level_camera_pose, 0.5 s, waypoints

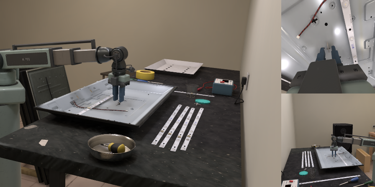R -78 394 1435, 4 100 6, -86 0 51, 24. Camera 433, 2 24 97, 100 -7 0
R481599609504600506414500551024

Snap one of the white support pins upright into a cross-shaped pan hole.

R480598608521591536414500551024
